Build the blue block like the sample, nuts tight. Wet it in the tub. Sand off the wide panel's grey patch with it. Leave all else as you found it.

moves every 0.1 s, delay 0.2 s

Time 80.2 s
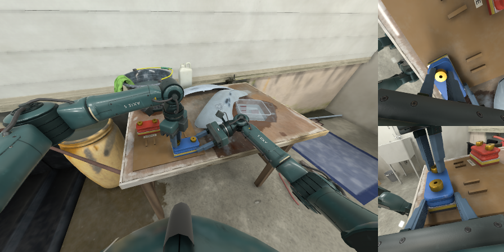C540 R507602340410533472470500595055e589590289 L490593335500600500560500580023e421544305

L500500500501557499500
L500500500501557499500
L500500500501556499500
L500500499501556499500
L499500499501557499500
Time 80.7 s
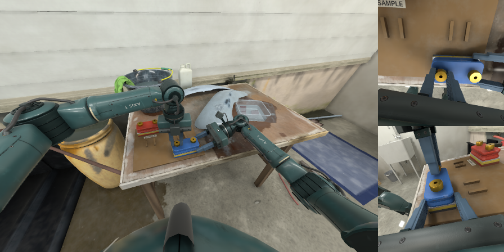C540 R508604338410533472470500595055e590591287 L492595333500600500599500490023e422545303

L499500500501557500500
L499500500500557500500
L499500500500556500500
L499500500501556500500
L499500500501556499500
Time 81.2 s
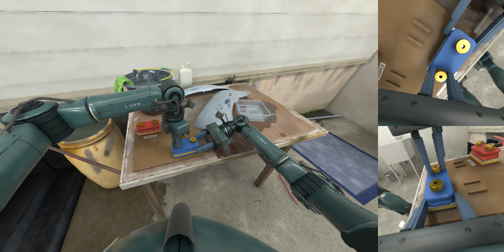C540 R508604338410533472470500595055e590592287 L492595333500600500541500409023e422544303

L499500500501557499500
L499500500501557500500
L499500501501557500500
L499500501501556500500
L499500501501556500500
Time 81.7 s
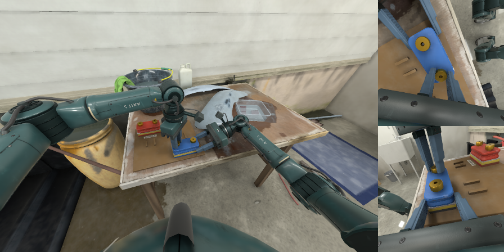C540 R506604340410533472470500595055e588591289 L490595334500600500442500418023e420543305

L499500500501557500500
L500500501501557499500
L500500501501556499500
L500500501501556499500
L500500500501556499500
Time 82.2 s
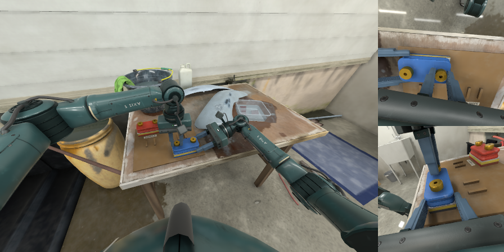C540 R506604340410533472470500595055e588591289 L490595335500600499400500508023e420543305

L500500500501557499500
L500500500501553499500
L500500500501533499500
hold
L500500500500502500500
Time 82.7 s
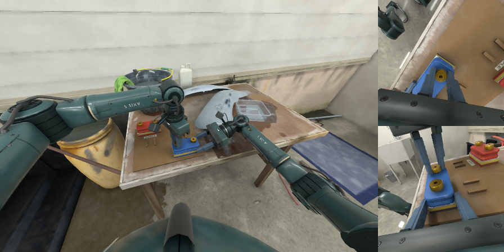C540 R508604339410533472471500596055e590592286 L491596333500600500445500583023e422543303

hold
hold
L500500500500500500511
hold
hold
hold
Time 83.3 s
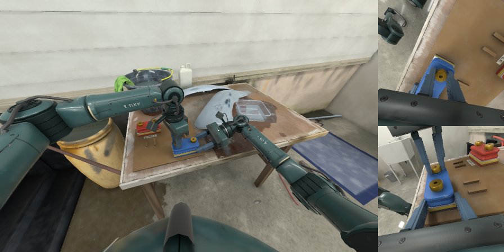C540 R508604339410532472471500596055e590592286 L491596333500600500446500584032e422543303

L500500500500496500500
L500500499500477500500
L500500499499456500500
L500500500499446500500
L500500500499444500500
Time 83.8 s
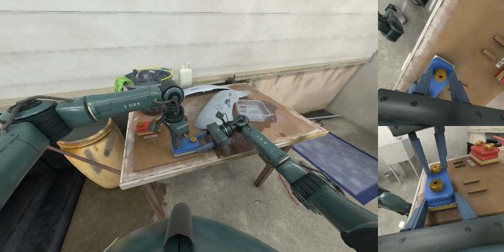C540 R508604338410532472470500596055e590592286 L492596333500600500428500570034e422544303

L500500500499444500500
L500500500499443500500e499496500
L500500500500444501500
L500500500500443501500
L500500500499444500500
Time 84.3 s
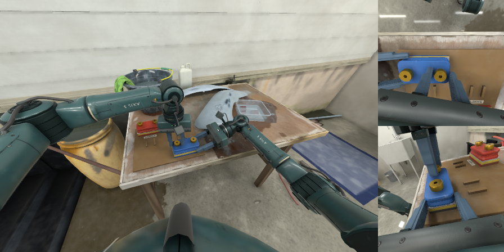C540 R506604340410532472470500595055e588592289 L490595335500600500403500474034e420542305

L500500500499444500500
L500500500499444500500
L500500499500444500500
L500500500500443500500
L500500500499443500500
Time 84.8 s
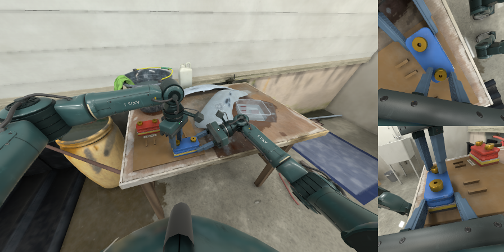C540 R504602341410533472471500596055e586590288 L488594335500600500472500404034e418541306

L500500500499444500500
L500500500499444501500
L500500500499444501500
L500500500500444500500
L500500500500443500500
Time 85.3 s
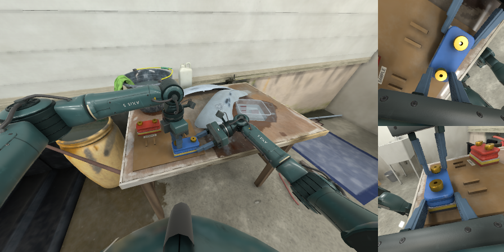C540 R507602340410533472470500595055e589590289 L490594334500600500569500428034e421542305

L500500500499443500500
L500500500499444500500
L500500500499443501500
L500500500499444501500
L500500500500444500500
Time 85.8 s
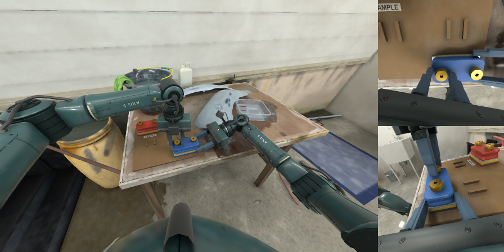C540 R507602340410533472470500595055e589590289 L490594334500600500597500523034e421542304

L500500500500443500500
L500500500499444500500
L500500500499444500500
L500500499499447500476
L500500499500466500500
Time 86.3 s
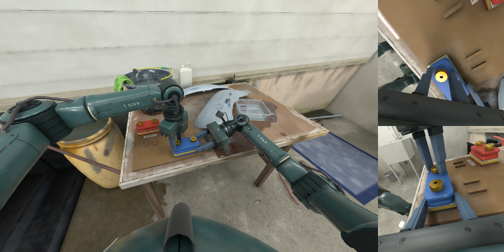C540 R504602341410533472471500596055e586590288 L488594335500600500531500595034e418543306

L500500500
hold
L500500500500504500500
L500500500500523500500
L500500500500544500500
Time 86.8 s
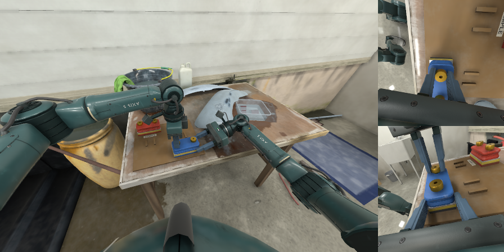C540 R504602340410533472470500596055e586590288 L488594335500600500492500600023e418543305

L500500500501554500500
L500500500501556500500
L500500500501556500500
L500500499501556500500
L500500499501557500500
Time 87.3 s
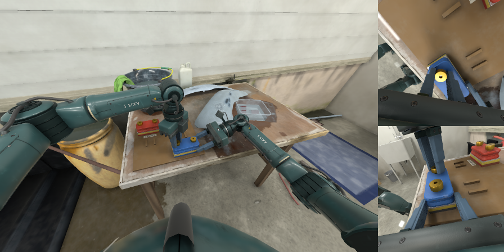C540 R507602340410533471469500595055e589590289 L490594335500600500568500574023e421543305

L500500499501557499500
L500500500500557499500
L500500499500557499500
L500500499501556499500
L500500499501557499500
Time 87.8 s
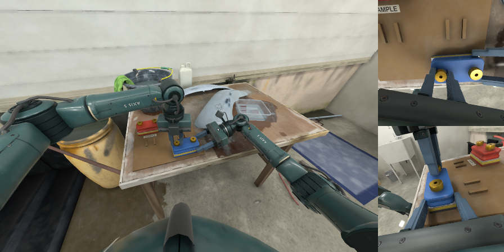C540 R507602340410533471470500595055e589590289 L491594335500600500598500479023e421542305

L499500499500557500500
L499500500500557500500
L499500500500557500500
L499500499501557500500
L500500499501558500500
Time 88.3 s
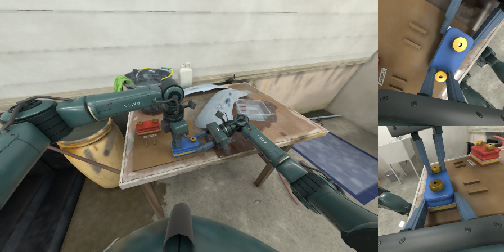C540 R507602340410533472470500595055e589590289 L491594335500600500533500406023e421542305

L500500499500558500500
L500500500500558500500
L500500499500557500500
L500500499501558499500
L500500499501558499500
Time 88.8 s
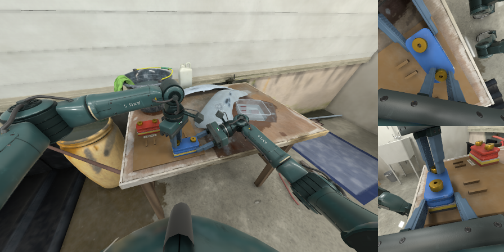C540 R504602341410533473471500596055e586590288 L488594335500600500435500424024e418542306

L499500500501557500500
L499500500501557500500
L500500500501557500500
L500500500500557500500e500496500
L500500500500557500500
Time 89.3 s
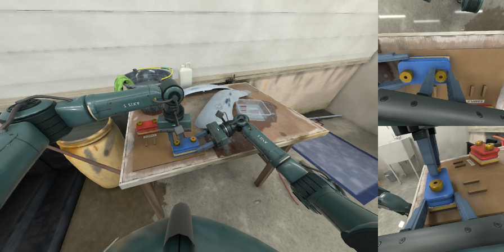C540 R507602340410533472471500596055e589590289 L490594334500600500401500517025e421542304

L500500500501554499500
L501501500501535499500
L501500500500513500500
hold
L500500500500501500500
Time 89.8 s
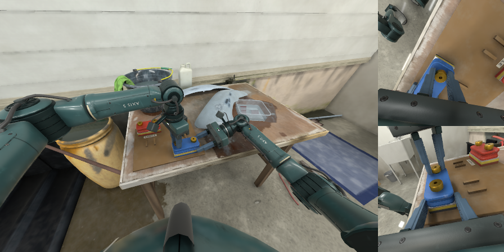C540 R504603341410533473471500596055e586590288 L488594335500600500446500584023e418542306

hold
R500499500500499500515 L500500500500501500513
hold
hold
L500501500
L500500500500496500500
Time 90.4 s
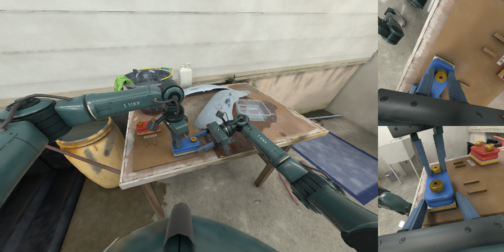C540 R504602341410533472470500596069e586590289 L488594335500600500447500585036e418541306

L500497500500477500500
R499500500 L500494500500457500500
R496500499501501497500 L499492500499447500500
R492499497502501494500 L498490500499445500500
R486498495503500489500 L496488499499445500500
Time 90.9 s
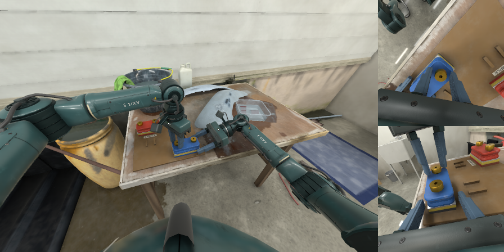C540 R504602341410533472470500596070e586590289 L488593335500600500417500556036e418541306

R482498495504500485500 L495486498499445500500
R480497495505501484500 L492486497499445500500
R481497495505501485500 L489486496500445500500
R485497495504500487500 L487488496500445500500
R490498497503500491470 L485489496499445500500
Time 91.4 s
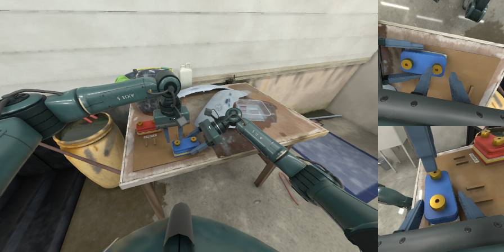C540 R496601338420555476471500596070e584585294 L485586334500600500409500459036e414538304

R495499498 L487492496498445500500
R499500500500500499500 L490494497499445501500e490492495
R500500500 L493495498499444501500
L494496498499448500500
L496498498499468500500
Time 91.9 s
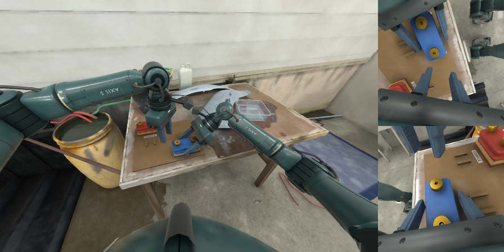C540 R492601337426564478471500596070e583583297 L478581332500600500487500401036e409534302

L499499499500488500500
hold
hold
hold
hold
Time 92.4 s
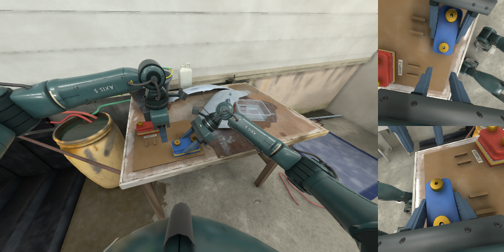C540 R492600337426564478471500596055e583583297 L477581332500600500526500403036e408534301

R502492500
R504482502500501500500
R511472508500506500500 L500500500
R518468514500512500500
R522475518500517500500e517494495
R522484520500519500500
